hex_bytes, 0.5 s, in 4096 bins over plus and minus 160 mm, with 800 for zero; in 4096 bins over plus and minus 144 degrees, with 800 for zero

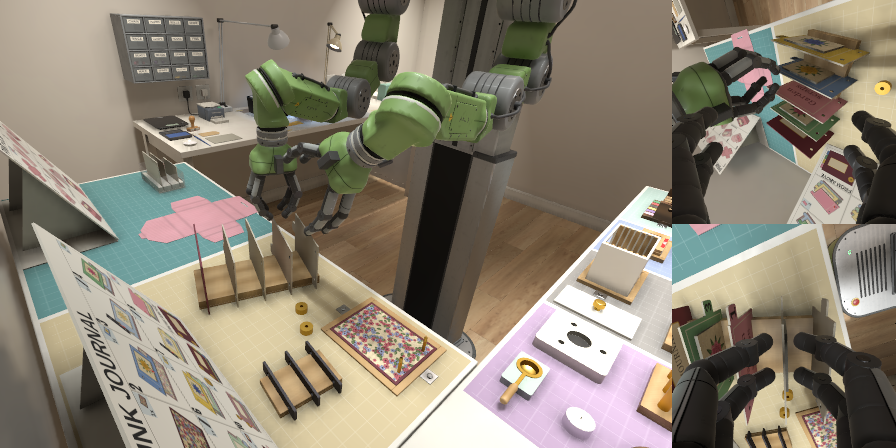R -114 374 712, 0 100 0, 92 0 39, 18, tips 18 -17 147, 18 17 147, -18 17 147, -18 -17 147. L -36 275 591, -55 69 47, 33 69 -64, 121, tips 18 69 146, 18 -68 147, -18 -68 147, -18 68 147. Base. Camera 518, 2 49 87, 100 -5 0

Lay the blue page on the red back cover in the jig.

7F68018D5800800800DB88008008008008008008008008008008008008008008008008008000AD800800800800800800800800800800800800800800800
